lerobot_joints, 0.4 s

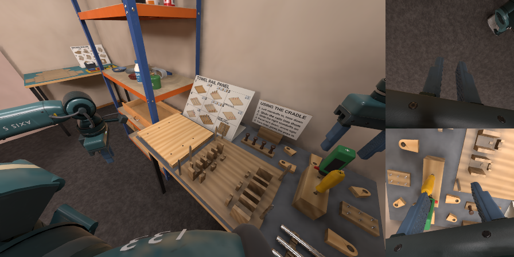R joints 102 50 -79 104 -77 108 -123, 430 -229 314, 0 0 -100, 0 100 0, 60. L joints 84 100 -85 128 -90 89 -18, 288 418 167, -1 1 -100, -71 -70 0, 20. Torso joints 361. Base. Head 21 39. Camera 110 30 541, 73 28 -63, 36 -93 0
{"right_j1.pos": 102.2, "right_j2.pos": 50.3, "right_j3.pos": -78.6, "right_j4.pos": 104.0, "right_j5.pos": -76.7, "right_j6.pos": 108.2, "right_j7.pos": -123.4, "right_grip.pos": 55, "left_j1.pos": 83.7, "left_j2.pos": 100.3, "left_j3.pos": -84.8, "left_j4.pos": 127.7, "left_j5.pos": -89.7, "left_j6.pos": 89.2, "left_j7.pos": -17.8, "left_grip.pos": 18, "t1.pos": 361.4, "forward.pos": 0.0, "left.pos": 0.0, "turn_left.pos": 0.0, "pan.pos": 20.8, "tilt.pos": 38.7}

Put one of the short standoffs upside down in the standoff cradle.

{"right_j1.pos": 102.3, "right_j2.pos": 50.2, "right_j3.pos": -78.6, "right_j4.pos": 104.2, "right_j5.pos": -76.7, "right_j6.pos": 108.2, "right_j7.pos": -123.2, "right_grip.pos": 55, "left_j1.pos": 83.7, "left_j2.pos": 100.4, "left_j3.pos": -84.8, "left_j4.pos": 127.6, "left_j5.pos": -89.7, "left_j6.pos": 89.1, "left_j7.pos": -18.0, "left_grip.pos": 18, "t1.pos": 361.4, "forward.pos": 14.3, "left.pos": -17.5, "turn_left.pos": 2.4, "pan.pos": 20.8, "tilt.pos": 38.7}
